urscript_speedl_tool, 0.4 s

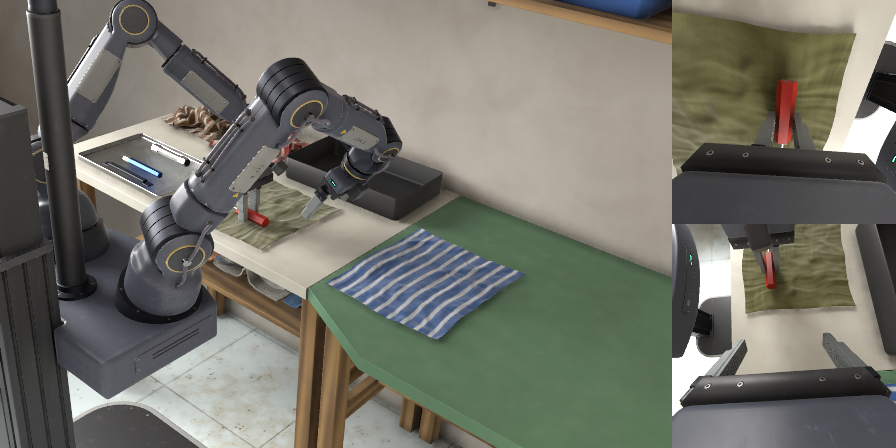R 32 799 1524, -42 84 35, 64 0 77, 110. L -142 896 1636, 0 100 0, -64 0 -77, 24. Base. Camera 919, 3 49 87, 100 -7 0

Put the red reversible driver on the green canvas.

speedl(in_tool([0.000, 0.000, 0.000, 0.00, 0.00, 0.00]), a=5) # right
rq_move(0) # right
speedl(in_tool([0.000, -0.001, 0.013, 0.00, 0.00, 0.00]), a=5) # left
rq_move(232) # left
set_base([0.000, 0.000, 0.000])
